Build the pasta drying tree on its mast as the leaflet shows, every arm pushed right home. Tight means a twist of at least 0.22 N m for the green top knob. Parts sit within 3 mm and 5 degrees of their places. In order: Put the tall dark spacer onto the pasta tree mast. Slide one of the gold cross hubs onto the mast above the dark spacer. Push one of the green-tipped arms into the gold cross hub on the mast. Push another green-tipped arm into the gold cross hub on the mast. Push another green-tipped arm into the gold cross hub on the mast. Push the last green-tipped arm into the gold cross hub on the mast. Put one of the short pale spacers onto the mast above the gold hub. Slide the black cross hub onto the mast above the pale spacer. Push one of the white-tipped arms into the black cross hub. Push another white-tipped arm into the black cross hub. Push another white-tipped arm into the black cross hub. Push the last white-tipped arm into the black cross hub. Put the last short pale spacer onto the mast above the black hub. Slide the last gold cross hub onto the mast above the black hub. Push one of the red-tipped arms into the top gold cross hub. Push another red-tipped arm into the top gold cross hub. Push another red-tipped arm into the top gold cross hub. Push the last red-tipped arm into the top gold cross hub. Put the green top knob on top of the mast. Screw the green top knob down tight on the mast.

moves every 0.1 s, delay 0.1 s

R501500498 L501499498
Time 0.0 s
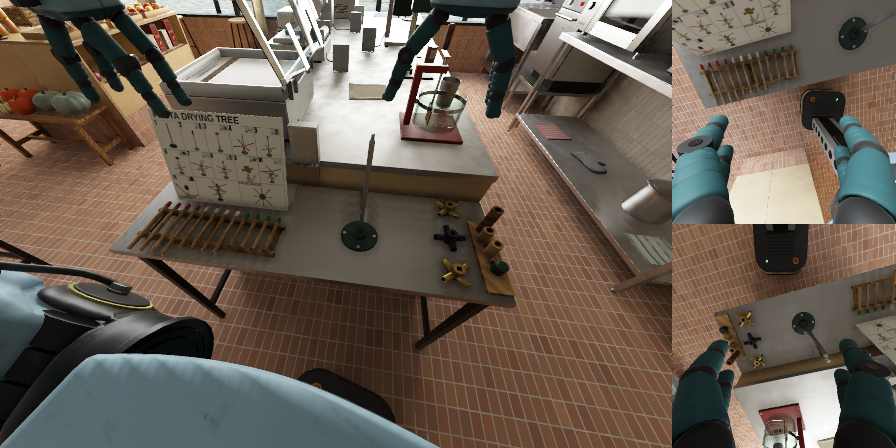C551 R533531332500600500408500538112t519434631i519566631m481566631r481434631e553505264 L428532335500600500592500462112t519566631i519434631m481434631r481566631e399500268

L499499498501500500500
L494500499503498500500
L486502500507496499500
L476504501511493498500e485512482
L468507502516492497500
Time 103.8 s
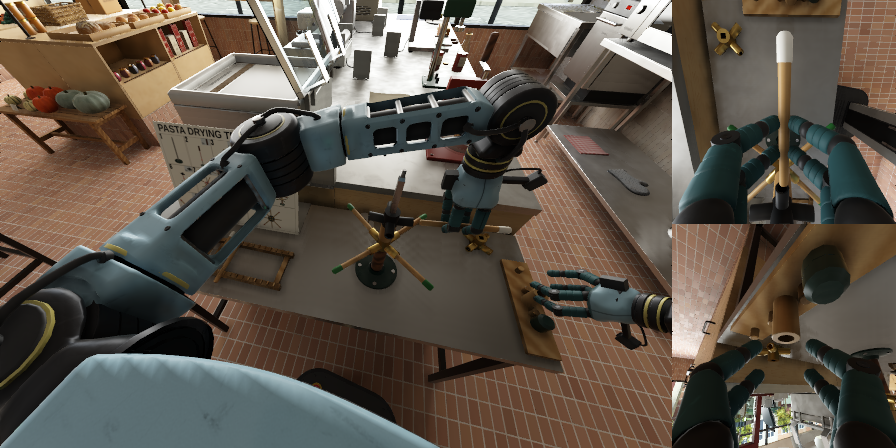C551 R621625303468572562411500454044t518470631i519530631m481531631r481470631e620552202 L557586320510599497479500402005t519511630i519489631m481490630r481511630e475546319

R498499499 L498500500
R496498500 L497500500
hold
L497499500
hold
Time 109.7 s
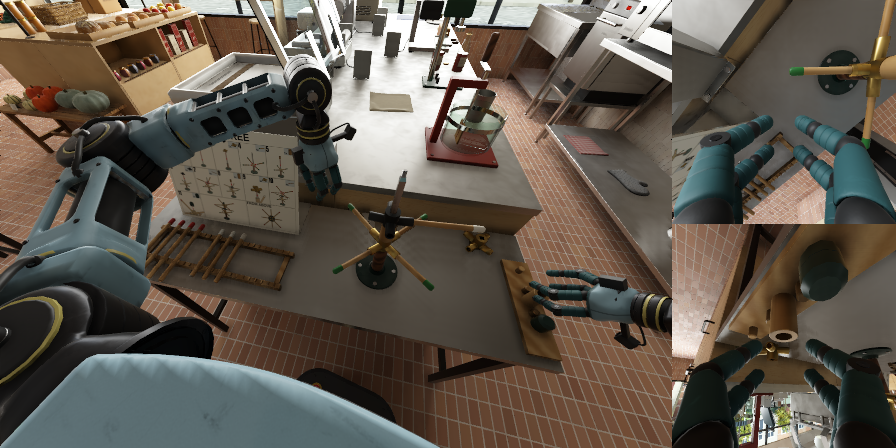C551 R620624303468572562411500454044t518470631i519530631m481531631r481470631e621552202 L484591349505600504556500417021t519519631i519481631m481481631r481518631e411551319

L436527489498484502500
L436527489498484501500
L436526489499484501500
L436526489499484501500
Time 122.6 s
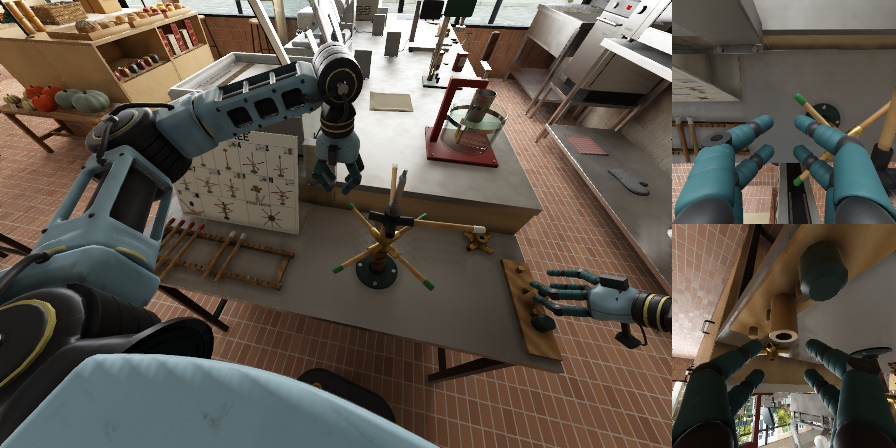C551 R620624304468572562411500454044t518470631i519530631m481531631r481470631e621552202 L494587349502600507597499476021t519518631i519481631m481481631r481519631e418549322

L439527488498500501500
L440527487
L441528487497500501500
L441527488
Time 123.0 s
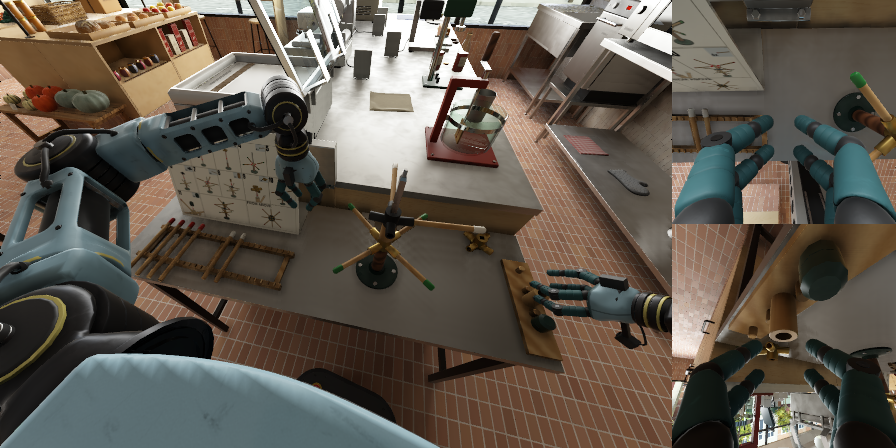C551 R621624304468572562411500454044t518470631i519530631m481531631r481470631e621552202 L473597345502600506597499476021t519518631i519481631m481481631r481519631e400552311

L440527488498500501500
L440526488498500501500
L441527487
L441527487498500501500
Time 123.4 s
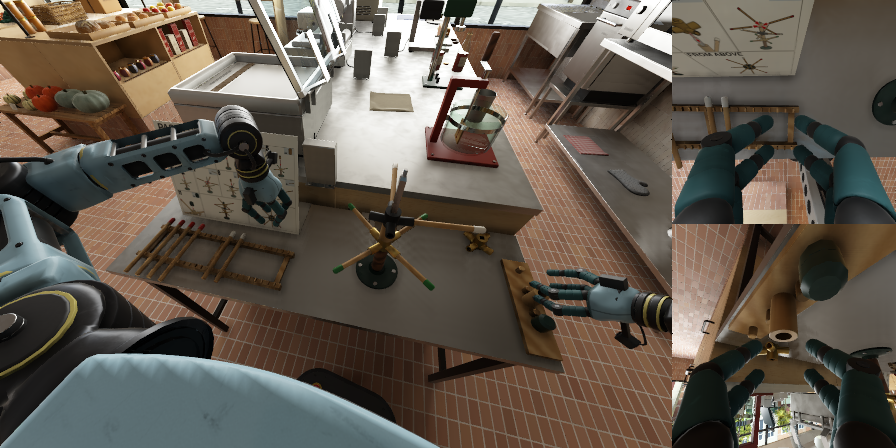C551 R621624304468572562411500454044t518470631i519530631m481531631r481470631e621552202 L453606342502600504597499476021t519518631i519481631m481481631r481519631e386552295

L442526488
L442526488498500501500
L442526488
L442527488499500501500
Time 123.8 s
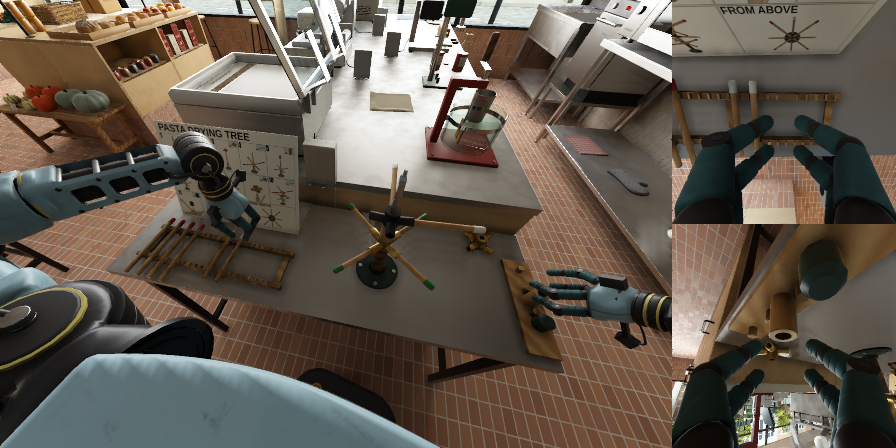C551 R621624304468572562411500454044t518470631i519530631m481531631r481470631e621552202 L432616338501600502597499476021t519518631i519481631m481481631r481519631e379549280

L445528488499500501500
L456532491
L470535494
L484532496
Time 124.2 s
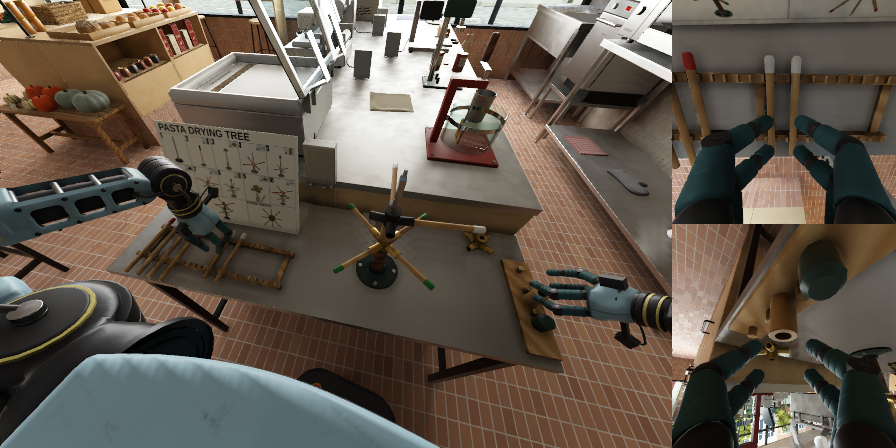C551 R621624304468572562411500454044t518470631i519530631m481531631r481470631e621552202 L415627335501600500597499476021t519518631i519481631m481481631r481519631e377546273

L493524498
L498513498
hold
hold
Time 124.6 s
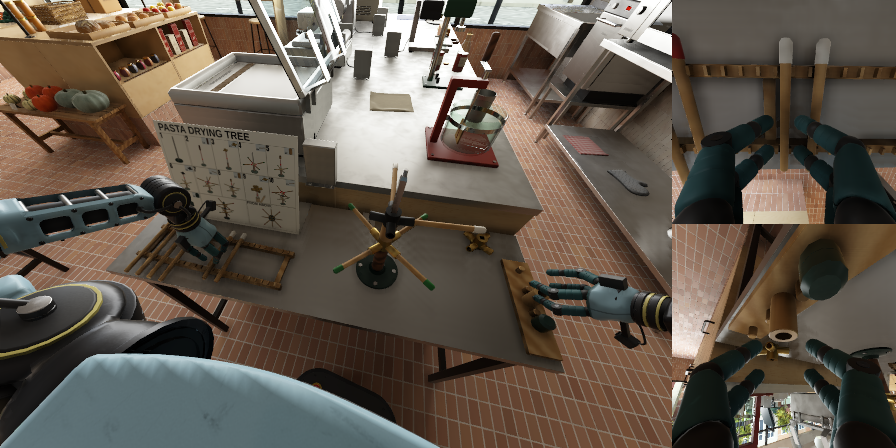C551 R621624304468572562411500454044t518470631i519530631m481531631r481470631e621552202 L412635334500600500597500476021t519518631i519481631m481481631r481519631e377547274

hold
hold
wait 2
L501499500
L502499500
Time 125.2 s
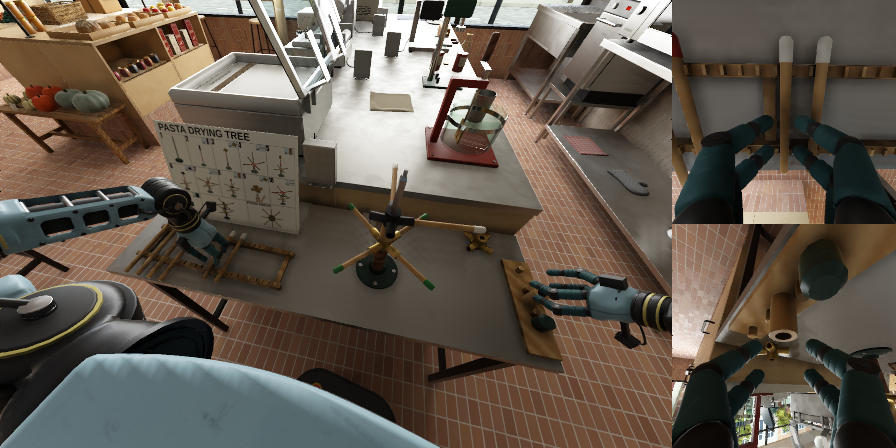C551 R621624304468572562411500454044t518470631i519530631m481531631r481470631e621552202 L412635334500600500597500476021t519518631i519481631m481481631r481519631e377547274

hold
hold
L500500499
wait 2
L499504499500501500500
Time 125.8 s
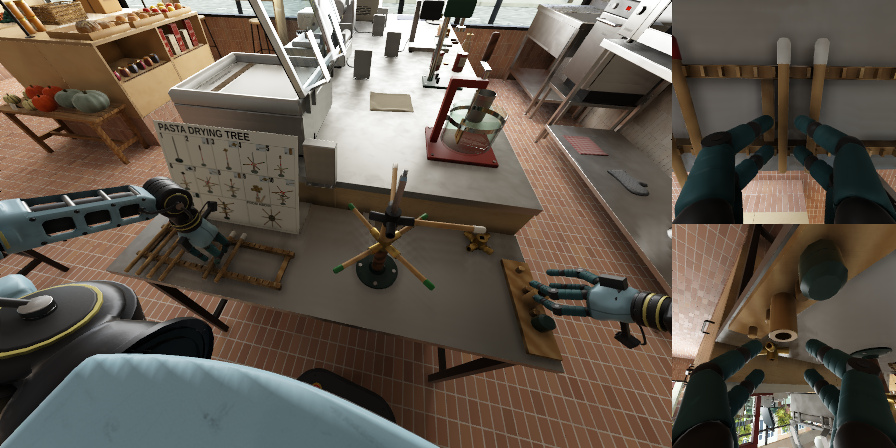C551 R621624304468572562411500454044t518470631i519530631m481531631r481470631e621552202 L412635334500600500597500476021t519518631i519481631m481481631r481519631e377547274

L499509500t500496500i500505500m500506500r500496500
L499512500
L499512500t500495500i500505500r500496500
L499508499t500495500i500505500m500506500r500496500
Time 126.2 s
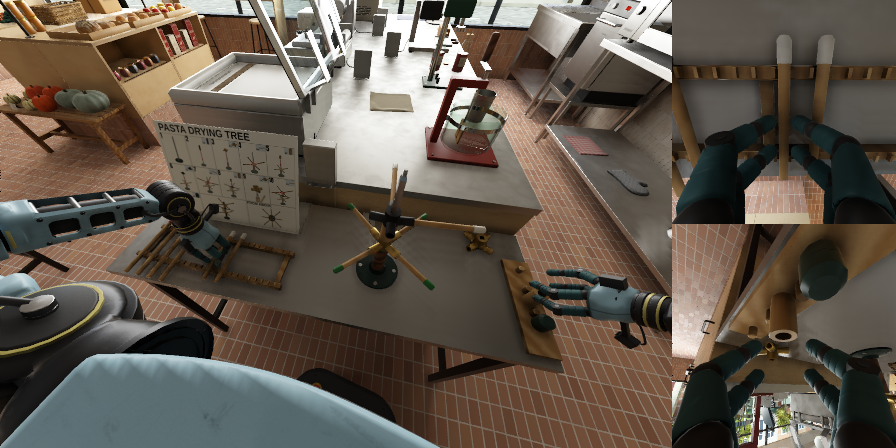C551 R621624304468572562411500454044t518470631i519530631m481531631r481470631e621552202 L412639334500600500597500475013t519514631i519486631m481486631r481515631e378547276

Lt500495500i500505500m500506500r500496500
Lt499500500i500505500m500503500r500496500
Lt500496498i500506497m500507497r500495498
Lt500488494i500518491m500519490r500483492
L500499499t500480490i500528483m500529482r500473484
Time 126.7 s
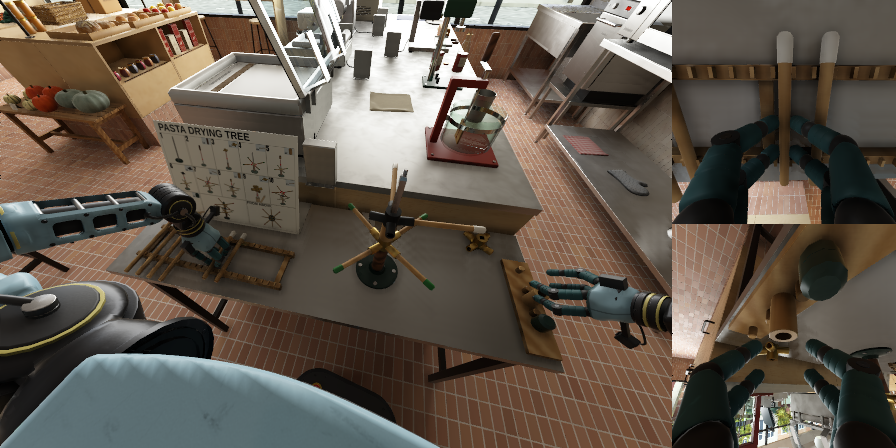C551 R621624304468572562411500454044t518470631i519530631m481531631r481470631e621552202 L412640334500600500597500475007t519512631i519489631m481489631r481512631e378548276

L500493499t500478488i500531480m500532479r500470481
L501485499t500479489m500531480r500470482
L504475498500496501500
L508467497500492501500t500480490
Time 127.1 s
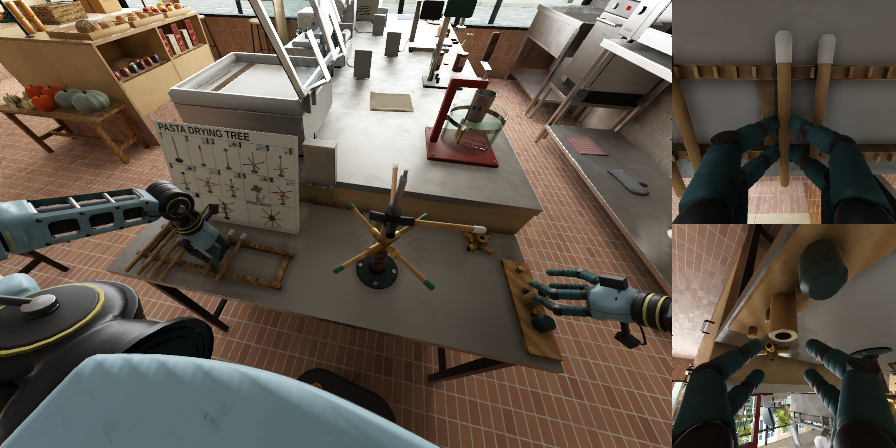C551 R621624304468572562411500454044t518470631i519530631m481531631r481470631e621552202 L412635334500600500597500476005t519511630i519489631m481490631r481511630e377547274

L514467495500485502500
L519471494501481503500e499502498
L521475493501478503500
L523477493501477503500
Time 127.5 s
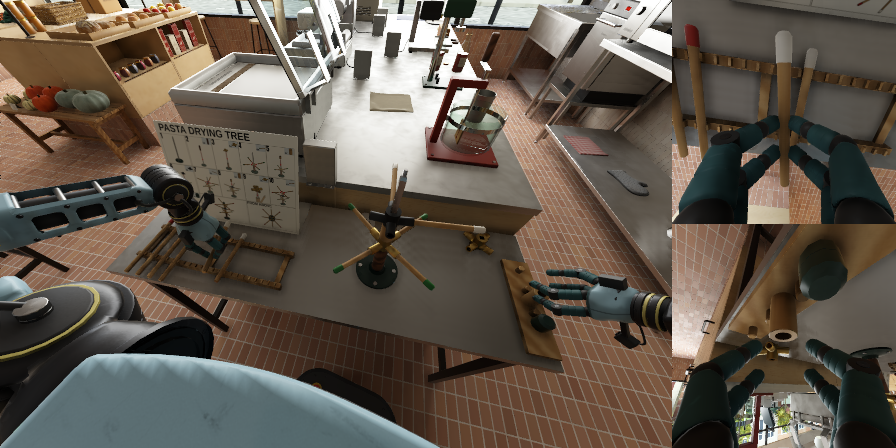C551 R621625304468572562411500454044t518470631i519530631m481531631r481470631e621552203 L418625332497600501600503496005t519511630i519490631m481490631r481511630e377547273

L524480493500477503500
L525482492500477503500
L527484492499477503500
L528486491499477503500
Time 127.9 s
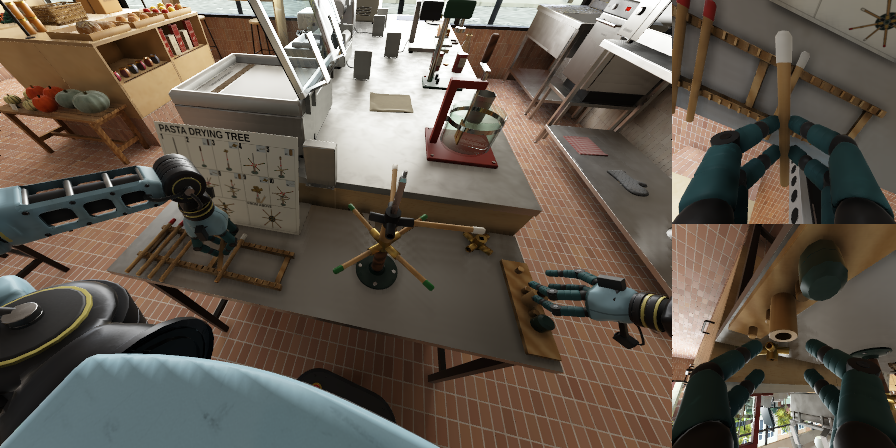C551 R621625304468572562411500454044t518470631i519530631m481531631r481470631e621552203 L427619330493600500597507525005t519511630i519490631m481490631r481511630e378548277

L528486492499476504500
L528486492499477504500
L528486492499477503500
L528487491499477503500
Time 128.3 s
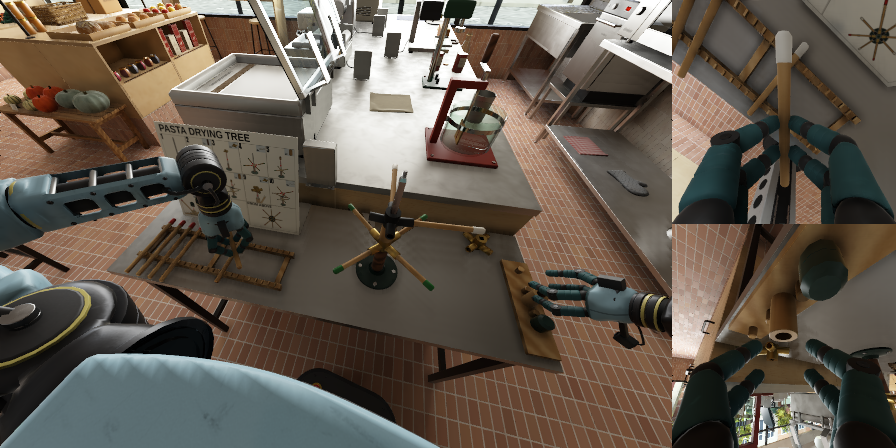C551 R621625304468572562411500454044t518470631i519530631m481531631r481470631e621552202 L437614327488599496585512551005t519511630i519490631m481490631r481511630e381550285

L528487491498477503500
L528487491498477503500
L528487491498477502500
L528486492498476502500
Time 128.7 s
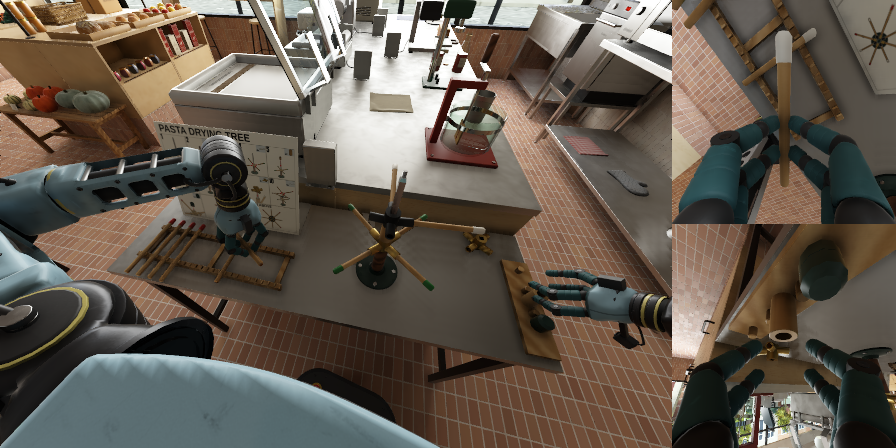C551 R621625304468572562411500454044t518470631i519530631m481531631r481470631e621552202 L447609324486599491567516572005t519511630i519489631m481490631r481511630e386553295

L528486492498476502500
L528487492497477502500
L528487491497477502500
L528487491497477502500
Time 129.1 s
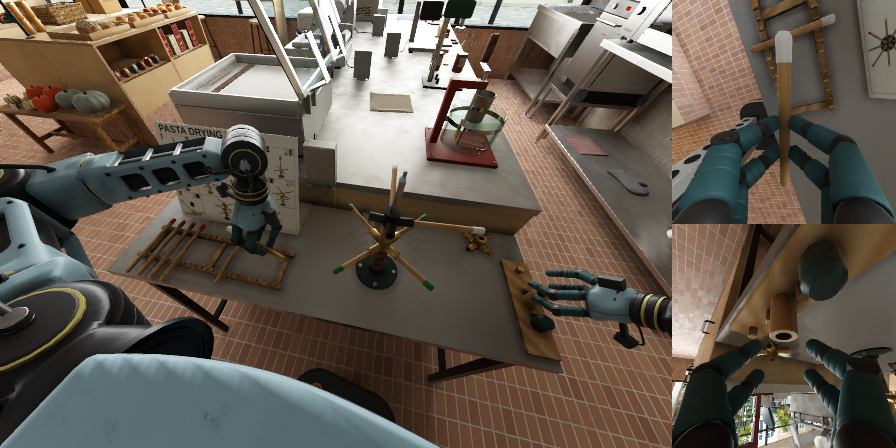C551 R621625304468572562411500454044t518470631i519530631m481531631r481470631e621552202 L457604321487598484544520588005t519511630i519489631m481490631r481511630e392554303

L527486491497477502500e520500521
L527486492496477501500e519497519
L527486492496476501500
L527487492496476501500
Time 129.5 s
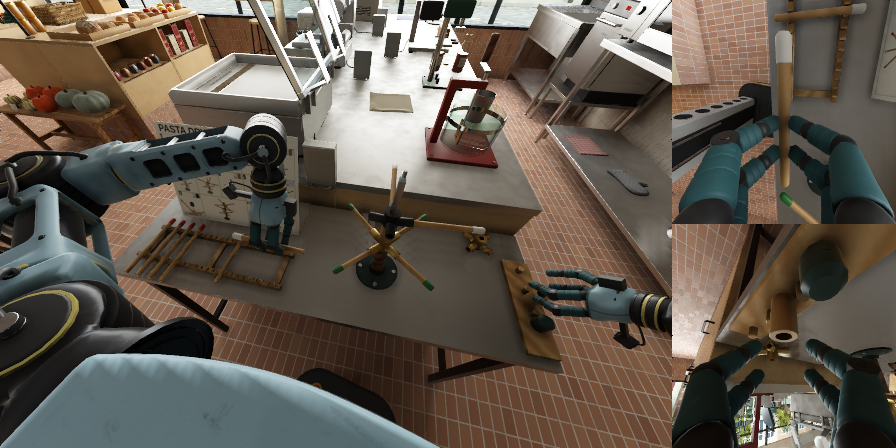C551 R621624304468572562411500454044t518470631i519530631m481531631r481470631e621552202 L467599318490597477517524596005t519511630i519489631m481490631r481511630e399554310

L527487492497477501500
L527487491497477500500
L527486491497477500500
L526486491496477499500
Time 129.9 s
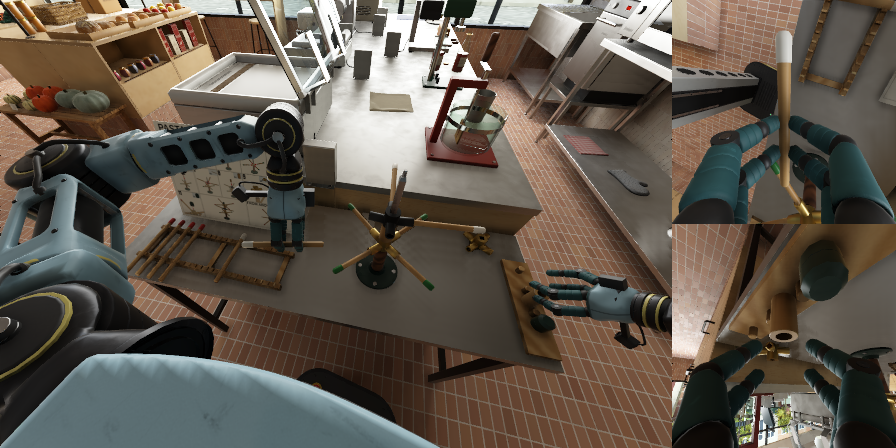C551 R621624304468572562411500454044t518470631i519530631m481531631r481470631e621552202 L477594315496596472489528595005t519511630i519489631m481490631r481511630e405553315

L526487492496477499500
L526487492496477499500
L526487491496477499500
L527486491497477499500
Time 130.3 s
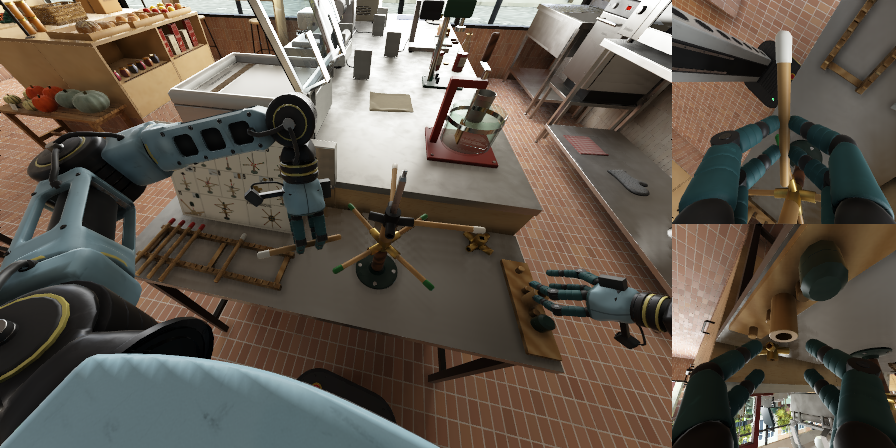C551 R621624304468572562411500454044t518470631i519530631m481531631r481470631e621552202 L487590312505594467463532587005t519511630i519489631m481490631r481511630e410552318

L527487491497476498500
L526487490497476498500
L526489488496477498500
L525491487496477498500
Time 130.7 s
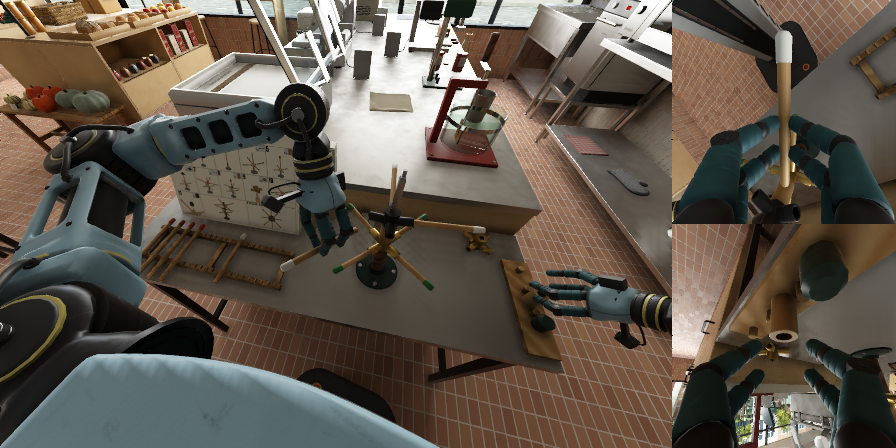C551 R620624304468572562411500454044t518470631i519530631m481531631r481470631e621552202 L496585309516593467440535572005t519511630i519489631m481490631r481511630e414551320

L525495484497477497500
L524498482497477497500
L524499480497477497500
L523499481497477497500
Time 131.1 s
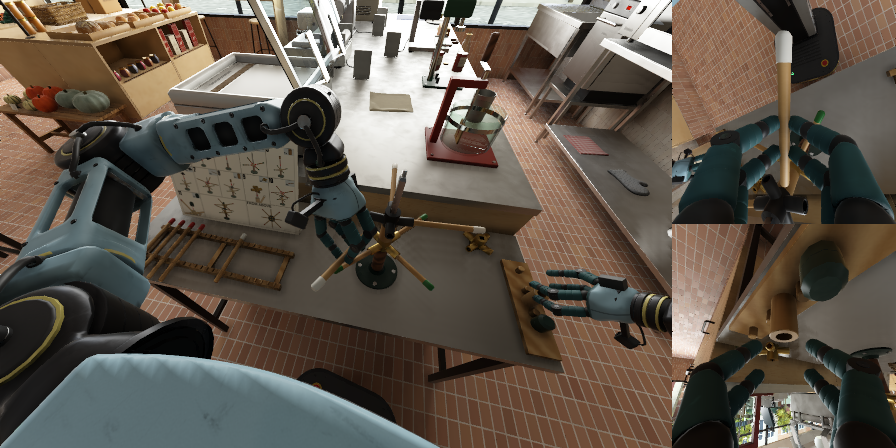C551 R620624304468572562411500454044t518470631i519530631m481531631r481470631e621552202 L506584303527591470424539551005t519511630i519489631m481490631r481511630e417550321

L519499483498481497500
L514500487499485497500
L512500487499489497500e503484500
L511500487499490498500e500454495
